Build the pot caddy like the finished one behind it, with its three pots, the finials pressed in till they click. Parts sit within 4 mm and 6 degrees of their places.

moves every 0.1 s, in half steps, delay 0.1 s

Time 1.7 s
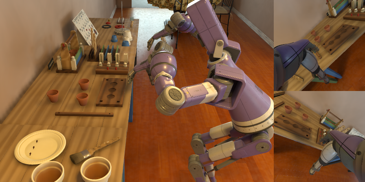C532 R535652629500600500404500527096t515488623i521606624m504606625r487607622e605635673 L508660540500600500596500473096t515512623i521394624m504394625r487393622e534637461

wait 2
R497504495495500498500
R495508487486502496500
R491514480476504495500
R489518472467506491500e500502500
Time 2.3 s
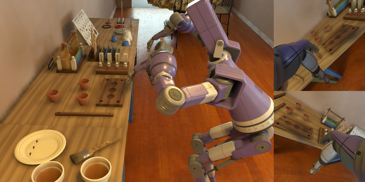C532 R535653627502600494404503528096t515488623i521606624m504606625r487607622e605636673 L508660540500600500596500473096t515512623i521394624m504394625r487393622e534637461

R485520465456510488500e500502500
R480518456446514487500e500504500
R475518452437518483500e498512501
R470512451426526480500e498516501
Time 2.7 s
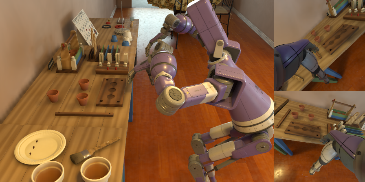C532 R532657618508592461407522531096t515488623i521606624m504606625r487607622e605637673 L508660540500600500596500473096t515512623i521394624m504394625r487393622e534637461

R460502454420534476500e497516502
R450492460411542472500e496512500
R434478473403552467500e496512500
R418464494395562465500e498514501
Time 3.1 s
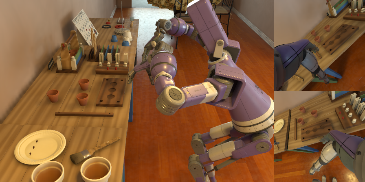C532 R523655607506553416423556530096t515488623i521606624m504606625r487607622e603639673 L508660540500600500596500473096t515512623i521394624m504394625r487393622e534637461

R401444517391568465500e498516501
R391418539385572467500e493512499
R392386557381570469500e489504497
R399354573374566473500e485494494
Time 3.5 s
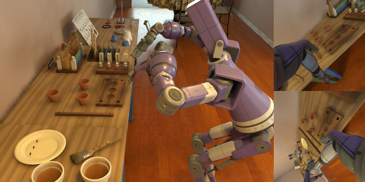C532 R500639611465481408450587502096t515488623i521606624m504606625r487607622e602642673 L508660540500600500596500473096t515512623i521394624m504394625r487393622e534637461

R415328590368560478500
R433326605360550480500
R452334619350540484500
R467354632343530486500
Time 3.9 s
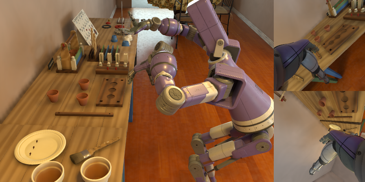C532 R482603633431431477453566441096t515488623i521606624m504606625r487607622e598640672 L508660540500600500596500473096t515512623i521394624m504394625r487393622e534636461

R482386634342520489500
R494416632340514494500
R502446625338510498500
R505476610338506502500
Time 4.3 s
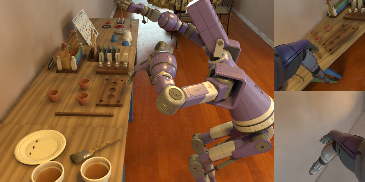C532 R479583664429458556445483418096t515488623i521606624m504606625r487607622e594637670 L508660540500600500596500473096t515512623i521394624m504394625r487393622e534636461

R507500590340504506500e486468487 Le498500501
R509520568349506510500e494456490
R514524549357510512500e493460488
R510538526365510510500e485476486
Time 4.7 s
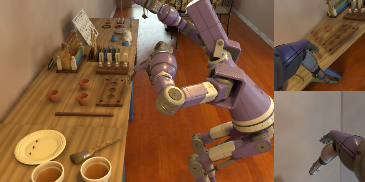C532 R480588682431531566445418481096t515488623i521606624m504606625r487607622e590632667 L508660540500600500596500473096t515512623i521394624m504394625r487393622e534637461

R512536509371516509500e481472483
R514542497379520506500e481472483
R514548485392524499500e480472481
R516556479403528491500e484470479
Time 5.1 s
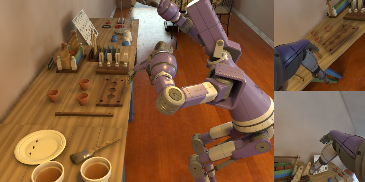C532 R483598682434570525453435559096t515488623i521606624m504606625r487607622e586627664 L508660540500600500596500473096t515512623i521394624m504394625r487393622e534637461

R514562472421530483500e480468477
R515578473441534469500e478472473
R514580476464530461500e474472471
R516574484481524458500e474474471
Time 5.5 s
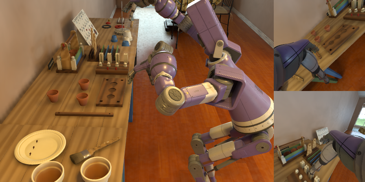C532 R486613676448586498464481591096t515488623i521606624m504606625r487607622e583622660 L508660540500600500596500473096t515512623i521394624m504394625r487393622e534637461

R518558492493518463500e479480475
R520544498497514470500e480488481
R518534499499512473500e487486482
R515526498498510480500
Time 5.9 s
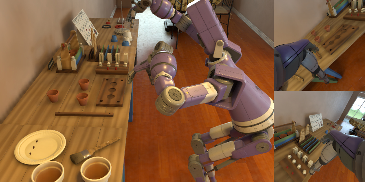C532 R491625674470595497473494596096t515488623i521606624m504606625r487607622e578618655 L508660540500600500596500473096t515512623i521394624m504394625r487393622e534637461

R511516499499508487500
R507508501500506491500
R503504501
hold
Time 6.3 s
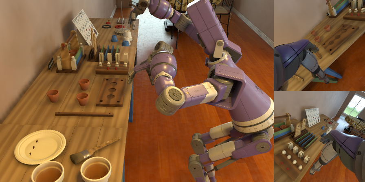C532 R493628674479598498478497598096t515488623i521606624m504606625r487607622e577616653 L508660540500600500596500473096t515512623i521394624m504394625r487393622e534637461

hold
R498520504t500504501i500496501m500496500r500496500 L502494483
R495544507498504501500t500510501i500490501m500490500r500490500 L505486465
R491572512498510501500t500511501i500488501m500488500r500488500 L510476441
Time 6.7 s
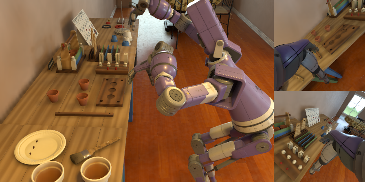C532 R493631674479598498478497598096t515490624i521603625m504604625r488604622e577617653 L508659537500600500596500473096t515512623i521394624m504394625r487393622e535637460

R487588514499516503500t500512500i500488500m500488500r500488500e503536517 L512470424
R484604521498520504500t500512500i500489500m500488500r500488500 L513466410
R480604525498520504500t500512500i500489500m500488500r500488500 L515466404
R474608531498520504500t500513500i500488500m500488500r500488500 L515470402
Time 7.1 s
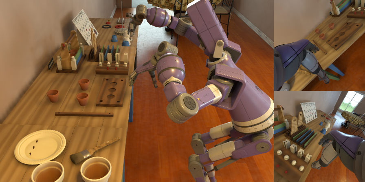C532 R490649678477597499490499599068t515505624i521587626m504589625r488589622e576624656 L511653521500600500596500473096t515512623i521394624m504394625r487393622e545637449

R471604530498518504500t500502500i500500499m500499500r500495500 L515476402
R473598525499516503500t500512499i500495499m500498499r500495500 L516482399
R477588520499512503500t499500500i500497500m500498500r500498500 L517488396
R485566513t500503500m500495500r500496500 L517494396
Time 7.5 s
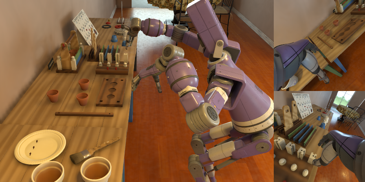C532 R484670683475597501502500600051t515516624i521581625m504583625r488580622e572635655 L514648501500600500596500473096t515512623i521394624m504394625r487393622e561640437

R491544508t500500501i500497500m500496500 L516498394
R496522505t501507500i500497500m500499500 L517500396
Rt502521496i500489498m500496499 L515500397e579518481
Rt500504499i500498500m500499500 L514500407e567518488
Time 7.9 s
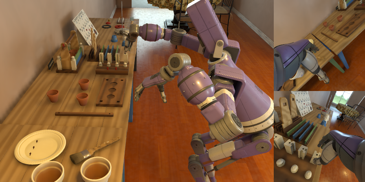C532 R482678685474597501504500600042t515519625i521576625m504578625r488577622e569640654 L518648480500600500596500473096t515512623i521394624m504394625r487393622e581643429

Rt499494500i500502500m500498500 L513500417e553514493
Ri500506501m500500501 L509500439e535508496
L505500460e520508498
R500500500 L503500480e511506499
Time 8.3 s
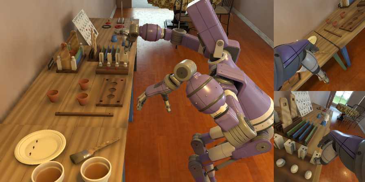C532 R483678685474597501503500600042t515519624i521575625m504576625r488577622e570640654 L520648464500600500596500473096t515512623i521394624m504394625r487393622e593646427

Le500502500
L500500500
hold
R500504500 L500500500
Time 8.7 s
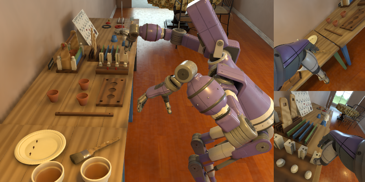C532 R483678685474597501503500600044t515517624i521576625m504576626r488577622e570640654 L520648463500600500596500473096t515512623i521394624m504394625r487393622e594646427

R499520498
R499538498500502500500e498510501
R499544498
R500538500
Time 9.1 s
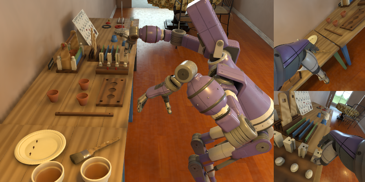C532 R482683685474597501504500600044t515517624i521576625m504576626r488577622e570641654 L520648463500600500596500473096t515512623i521394624m504394625r487393622e593646427

R500522500
R500508500
hold
hold
Rt501507501i500495501m500494500
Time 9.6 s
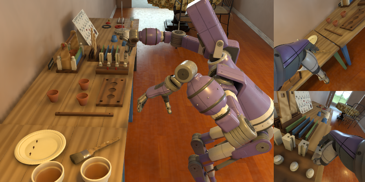C532 R482687685474597501504500600044t515517624i521576625m504576626r488577622e570643654 L520648463500600500596500473096t515512623i521394624m504394625r487393622e593647427

Rt500509501i502496501m499496501
Rt501511501i502493500m499492499
Rt501513499i501492499m500492498
Rt502514498i500492498m500492497
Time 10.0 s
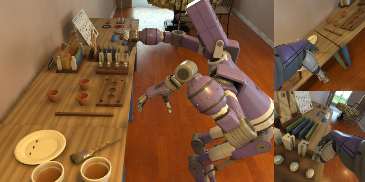C532 R482687685474597501504500600028t515527625i523570626m503570625r488577622e570643654 L520648463500600500596500473096t515512623i521394624m504394625r487393622e593647427

Rt502516497i499492498m501492497
Rt502517496i499492498m500492497
Rt500517496m501492497
Rt499518496
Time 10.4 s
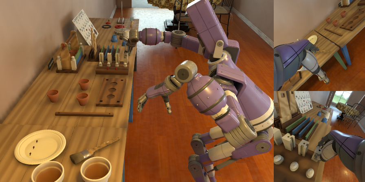C532 R482687685474597501504500600023t517530626i522568625m503567624r488577622e570643654 L520648463500600500596500473096t515512623i521394624m504394625r487393622e593647427

Rt498518496
hold
hold
R500486500
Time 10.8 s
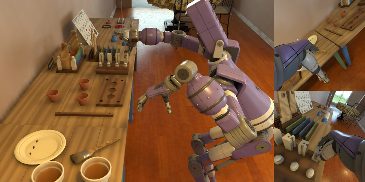C532 R482687685474597501504500600023t515530626i522568625m504568625r488577622e570643654 L520648463500600500596500473096t515512623i521394624m504394625r487393622e593647427

R500470500
R500462500
R501468502
R501482502
